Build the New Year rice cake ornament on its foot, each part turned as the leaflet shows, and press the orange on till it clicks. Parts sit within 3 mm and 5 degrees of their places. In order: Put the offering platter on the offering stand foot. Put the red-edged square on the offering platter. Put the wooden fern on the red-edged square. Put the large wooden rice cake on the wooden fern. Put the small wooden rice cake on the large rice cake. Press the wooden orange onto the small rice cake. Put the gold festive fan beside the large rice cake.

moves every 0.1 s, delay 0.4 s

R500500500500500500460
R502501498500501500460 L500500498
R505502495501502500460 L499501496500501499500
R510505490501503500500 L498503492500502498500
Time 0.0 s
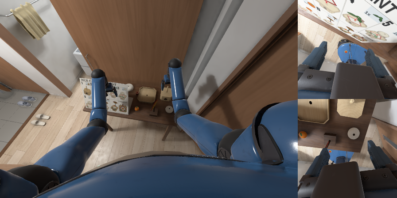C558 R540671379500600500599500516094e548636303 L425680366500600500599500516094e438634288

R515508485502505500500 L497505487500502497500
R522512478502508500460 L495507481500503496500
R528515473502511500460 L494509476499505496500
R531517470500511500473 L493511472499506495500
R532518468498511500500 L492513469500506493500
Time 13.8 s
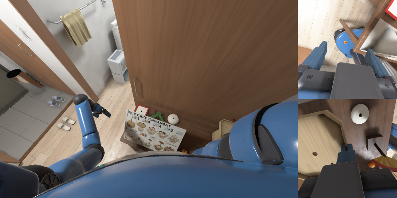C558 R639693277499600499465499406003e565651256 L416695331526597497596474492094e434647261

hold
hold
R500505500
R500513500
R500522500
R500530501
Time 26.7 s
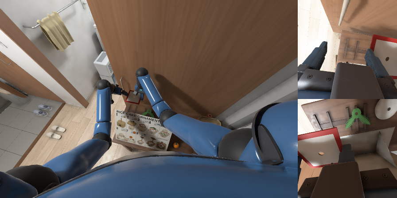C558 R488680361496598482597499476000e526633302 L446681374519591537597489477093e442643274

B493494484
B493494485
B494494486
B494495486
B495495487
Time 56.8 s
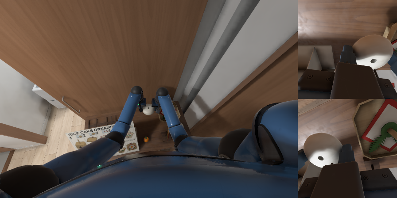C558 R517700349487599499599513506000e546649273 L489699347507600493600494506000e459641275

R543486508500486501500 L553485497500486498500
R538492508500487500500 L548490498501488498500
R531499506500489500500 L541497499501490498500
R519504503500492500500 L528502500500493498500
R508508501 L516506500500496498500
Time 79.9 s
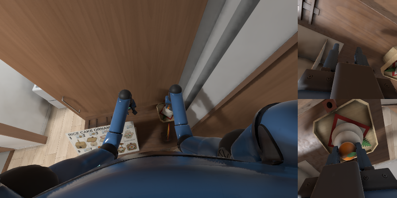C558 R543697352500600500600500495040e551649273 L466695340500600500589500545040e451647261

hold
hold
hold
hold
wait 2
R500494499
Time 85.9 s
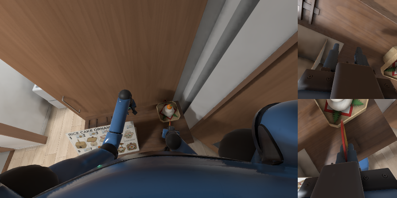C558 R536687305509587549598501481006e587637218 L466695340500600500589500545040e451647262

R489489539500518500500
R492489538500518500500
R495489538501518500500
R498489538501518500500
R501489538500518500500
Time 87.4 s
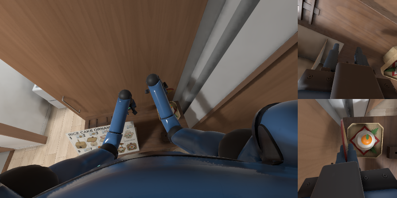C558 R533666367545587522534506406006e538645284 L466695340500600500589500545040e451647262

R501514502499501500500
R501507499
R500502499
hold
hold
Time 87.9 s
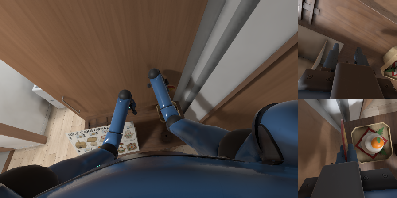C558 R538674376549587510520501402006e537639296 L466695340500600500589500545040e451647261

R500503500500499500500
R500506500
R500509500500499500500
R499510500
R499513499
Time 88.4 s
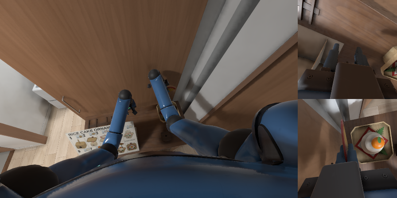C558 R538676376549587510519500402006e537639296 L466695340500600500589500545040e451647262

R500516500
R500513500
R500509500500500500530
hold
hold
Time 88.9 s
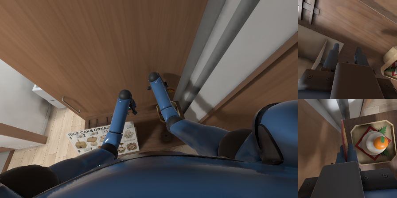C558 R538682376549587510521500402006e537639295 L466695340500600500589500545040e451647262

hold
R500500500
hold
hold
hold
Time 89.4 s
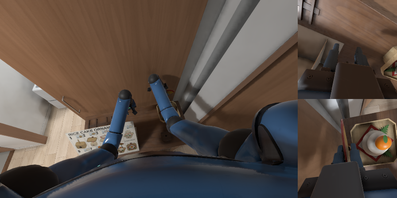C558 R538686376549587510521500402025e537639295 L466695340500600500589500545040e451647262

hold
hold
hold
hold
hold
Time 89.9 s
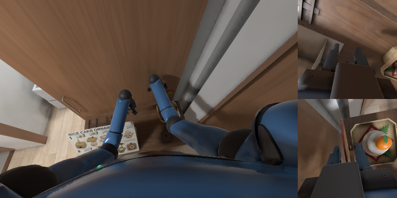C558 R538686376549587510521500402036e537639295 L466695340500600500589500545040e451647262

hold
R497494499
R493488498
R489480497
R486474497501500500500
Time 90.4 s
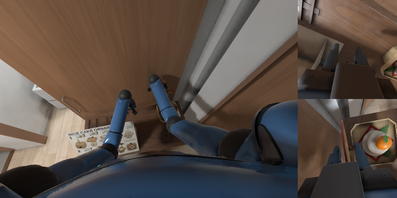C558 R538686376549587510521500402036e537639295 L466695340500600500589500545040e451647262

R486475497502499501500
R488480496503498502500
R490483494503496501500
R492484492502493501500
R495486488500490500500
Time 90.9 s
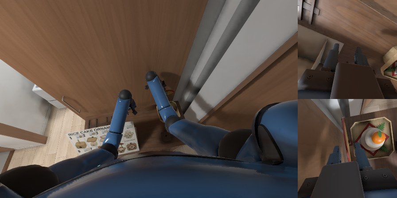C558 R533677375548587511521501402036e535639295 L466695340500600500589500545040e451647262

R498490483498487499500
R501494481497485499500
R504498480497484499500
R507501479496484499500
R511503478495484499500
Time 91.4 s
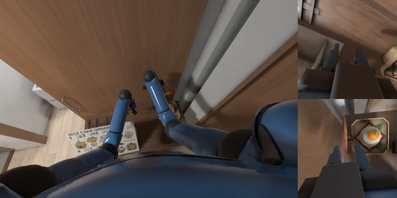C558 R528667370544587521534505406036e535641291 L466695340500600500589500545040e451647262

R514504476495484499500
R517505475494484499500
R519505474493484500500
R521506473493484501500
R524507471493484501500
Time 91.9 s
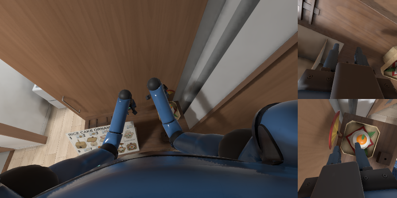C558 R531667360539588527559499419036e540647278 L466695340500600500589500545040e451647262

R525507471493485500500
R526507471492485501500
R527508470491485502500
R528509470491485503500
R529509471492485503500
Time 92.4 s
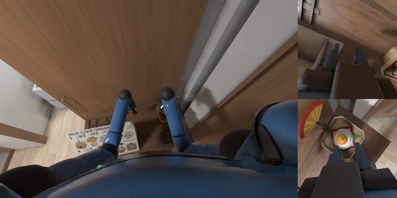C558 R544670343529592526583490445036e550651261 L466695340500600500589500545040e451647262

R529509471492486504500
R528508472493486506500
R525507475495487506500
R521506480497490505500
R514505486499493503500
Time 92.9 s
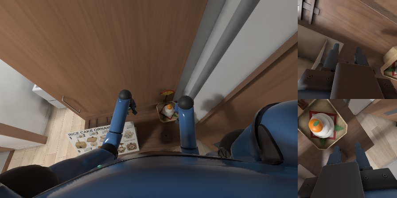C558 R558675328518596519595488471036e554651244 L466695340500600500589500545040e451647262

R508503492500496502500
R504501497
hold
hold
hold
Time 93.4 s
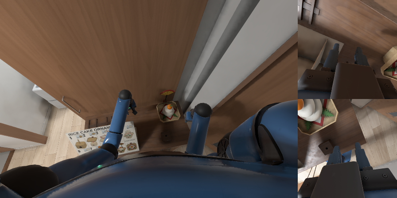C558 R570679316504599514600497493036e548650236 L466695340500600500589500545040e451647262

hold
hold
hold
hold
hold
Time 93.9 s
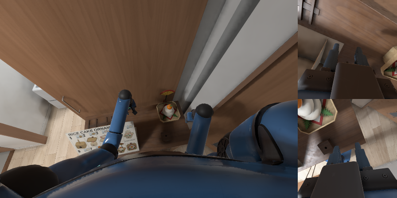C558 R571679315503599514600497494036e548650236 L466695340500600500589500545040e451647262

hold
hold
hold
hold
hold
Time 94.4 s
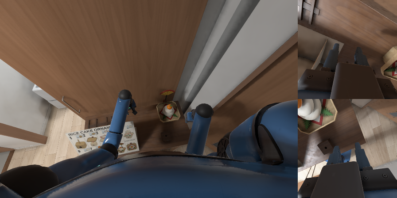C558 R571679315504599514600497494036e548650236 L466695340500600500589500545040e451647262

done
